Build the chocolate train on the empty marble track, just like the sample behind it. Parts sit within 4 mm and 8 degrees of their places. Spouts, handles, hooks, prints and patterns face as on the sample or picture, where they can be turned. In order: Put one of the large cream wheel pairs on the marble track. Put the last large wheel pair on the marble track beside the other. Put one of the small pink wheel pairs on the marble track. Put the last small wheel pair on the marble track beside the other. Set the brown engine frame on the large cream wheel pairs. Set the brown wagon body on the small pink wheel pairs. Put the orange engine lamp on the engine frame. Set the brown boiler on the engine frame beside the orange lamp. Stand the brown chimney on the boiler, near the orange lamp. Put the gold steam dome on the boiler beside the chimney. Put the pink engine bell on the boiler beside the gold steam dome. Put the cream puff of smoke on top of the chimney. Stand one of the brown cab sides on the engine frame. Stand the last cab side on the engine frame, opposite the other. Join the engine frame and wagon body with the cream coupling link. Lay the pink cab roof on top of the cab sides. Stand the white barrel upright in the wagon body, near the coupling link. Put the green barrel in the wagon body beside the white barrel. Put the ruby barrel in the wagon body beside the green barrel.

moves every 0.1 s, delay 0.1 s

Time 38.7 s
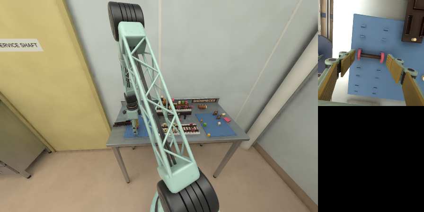C535 R447687425500600500494500600092e468493383

hold
hold
hold
hold
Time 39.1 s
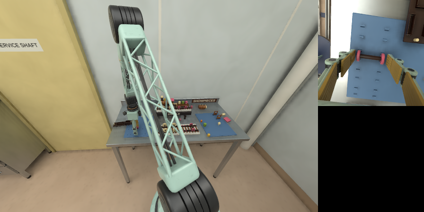C535 R447688426500600500494500600092e467495384

R500501500500500500479
hold
R500500500
hold
hold
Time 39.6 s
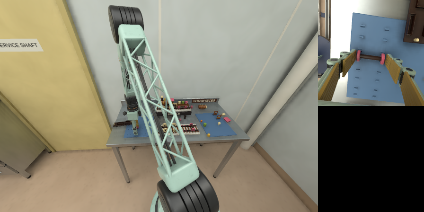C535 R447689426500600500494500600081e467495384

hold
hold
R500500500500500500495
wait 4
R500493500
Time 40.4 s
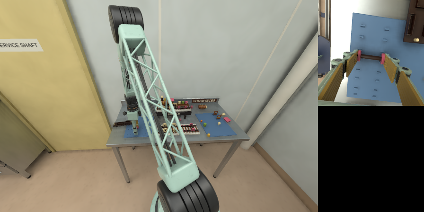C535 R447688426500600500494500600074e467495384

R502485500
R511475500
R522471501
R536473502
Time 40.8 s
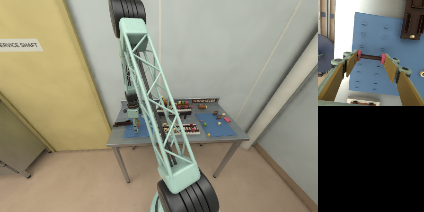C535 R450681426500600501494499600074e471490381

R547480503
R553487503
R554491503
R555494502
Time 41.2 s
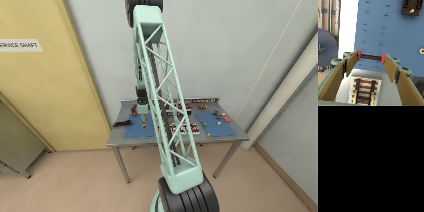C535 R471672427498600500494500600074e486482378

R555495503
R555495503
R555495503
R555495503
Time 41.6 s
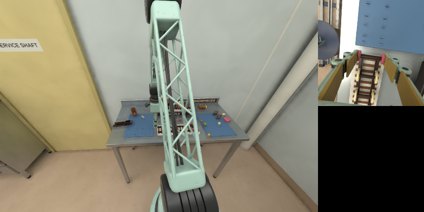C535 R495670428498600500494500600074e503479378

R555495503
R555495503
R555495503
R555495503500501498500
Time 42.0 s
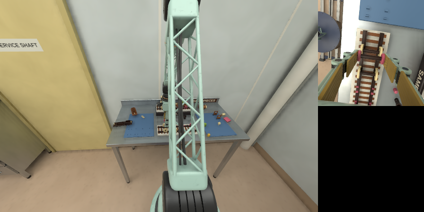C535 R519667429498600500494500600074e519477377

R555497504
R555499503
R554504503
R551512503
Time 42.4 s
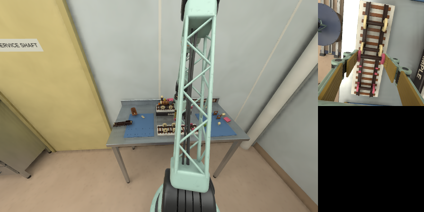C535 R543666431498600500494500600074e535477376

R546519503
R532525502
R518526502
R507520501
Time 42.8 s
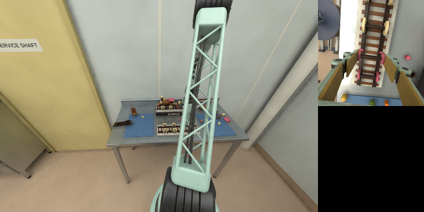C535 R560675431498600500495500600074e548483381

R502511501
R500505500
hold
hold
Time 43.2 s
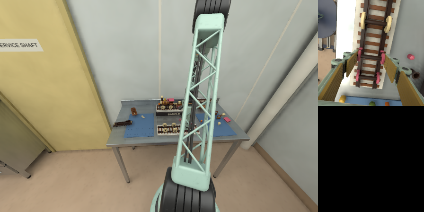C535 R561679432500600500494500600074e549487385

hold
R500504500
R500507500
R500509500
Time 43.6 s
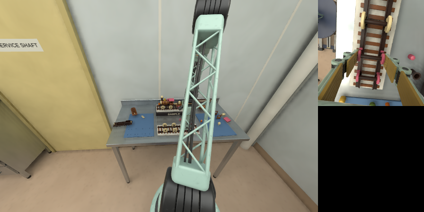C535 R561680432500600500494500600074e549487386

R500508500
R500507500
R500505500
R500503500
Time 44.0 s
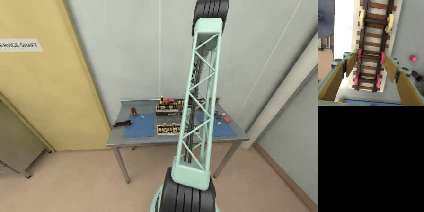C535 R561684432500600500494500600074e550490388

hold
hold
R500500500500500500514
hold
hold
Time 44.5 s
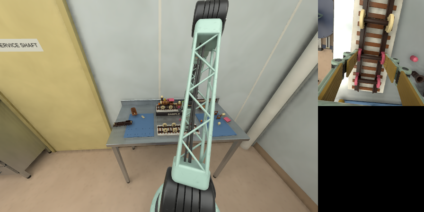C535 R561684432500600500494500600075e550490389

hold
hold
hold
R499493500
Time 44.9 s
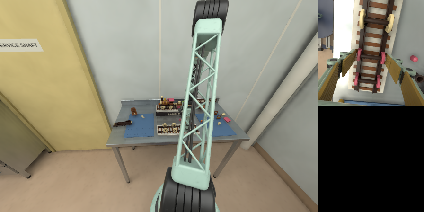C535 R561684432500600500494500600088e550490389

R497485500
R488475500
R478471502
R464474504
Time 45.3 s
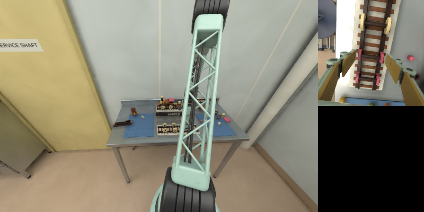C535 R559678432500600500495500600088e547486384

R454481505500499500500
R448490506
R446495506
R446499506499499501500
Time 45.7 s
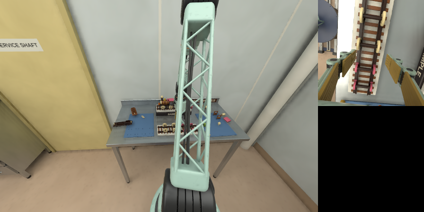C535 R541669434501600501494499600088e533479380

R446501506
R446501505
R446501506
R446501506500499502500
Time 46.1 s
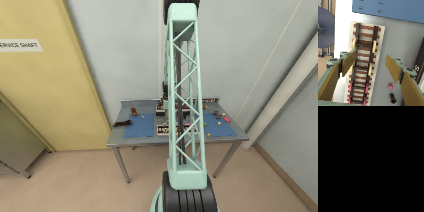C535 R517668436502600500493500600088e517480381

R445501506
R445501506
R446501506
R446501506500499502500
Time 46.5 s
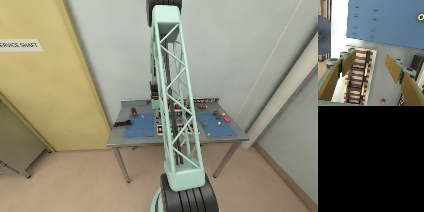C535 R493669439502600500492500600088e502481381

R446501506
R446501506
R446502506501499503500
R446501506
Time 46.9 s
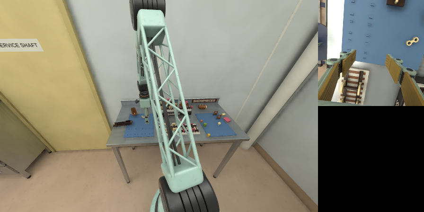C535 R469669441502600500491501600088e487485381

R446501506500499502500
R446501506
R446501506
R446501506
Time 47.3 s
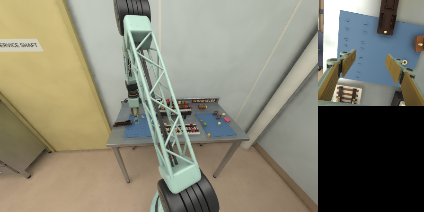C535 R446669443502600500490501600088e473489380

R446503506501499502500
R448504506
R452505505
R460507505
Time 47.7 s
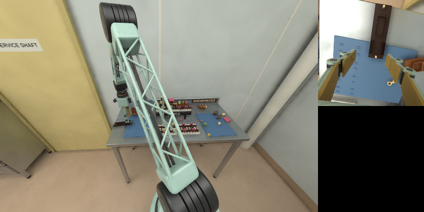C535 R422669446502600500489500599088e460495380

R470509504500499502500
R483508503
R493507502
R498504501
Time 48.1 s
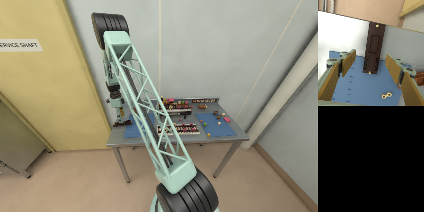C535 R409673447502600500488501599088e452501381

hold
hold
hold
R500506501500500499485
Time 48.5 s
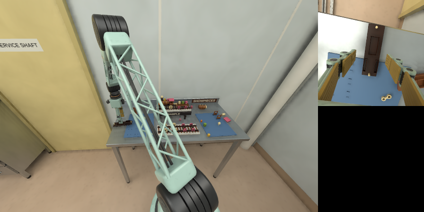C535 R408674448500600500488500599088e452502382

R499513501500501498500
R497522503500501496500
R497527504500501494500
R498528503
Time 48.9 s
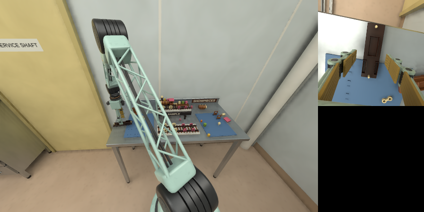C535 R407679448503600500489501599079e448506384

R499523501
R500514499
R500509499
hold
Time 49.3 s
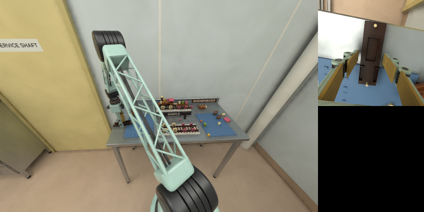C535 R407689449507600499490502599073e444514388

R500500500
hold
hold
R500500500500500500479
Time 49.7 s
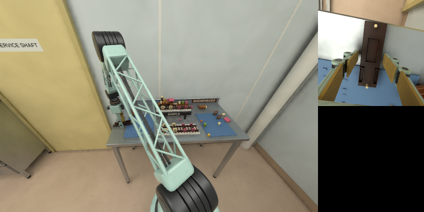C535 R407690449507600500490501599073e444514388

hold
hold
hold
hold
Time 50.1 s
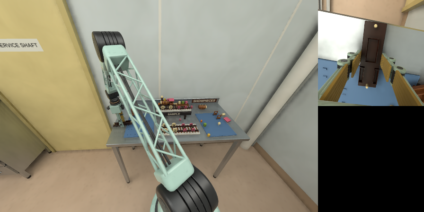C535 R407690449507600500490501599056e444514388

hold
R501493500500500500494
R503485500
R515478498
R528476495
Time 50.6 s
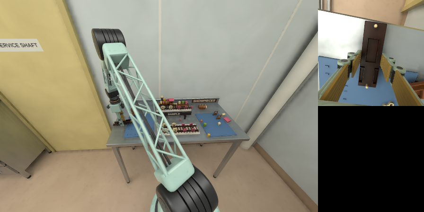C535 R408686449507600500490501599055e445512387

R541478493
R549483492499501501500
R553489491
R554491491
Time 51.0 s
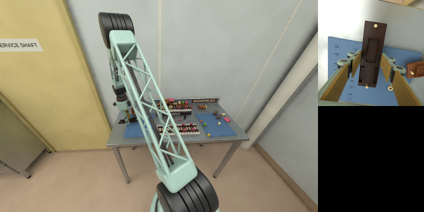C535 R427677446504600501491500600055e457500384

R553492492499501499500
R553493492
R554492491
R554493491499500499500
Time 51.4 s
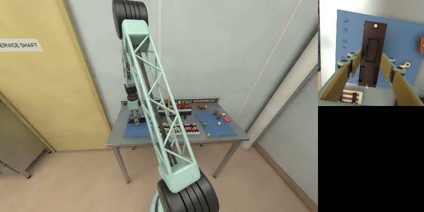C535 R451674442503600500491500600055e472491383

R553493491499501499500
R553493491499501499500
R553493491499501499500
R554493492
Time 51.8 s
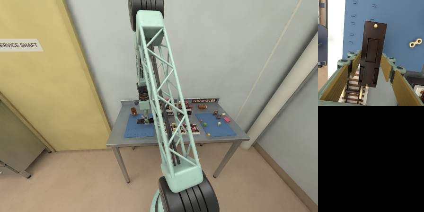C535 R474671438502600500492500600055e488485381

R554493492499500499500
R554493491499501499500
R553494491499501499500
R553495491
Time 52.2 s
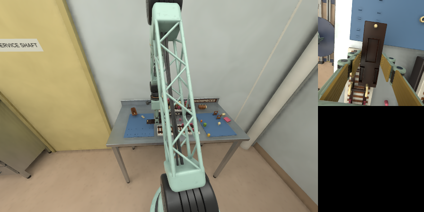C535 R498668434501600500494500600055e504480379

R552498492499501499500
R549501493
R540505494500500499500
R529508496
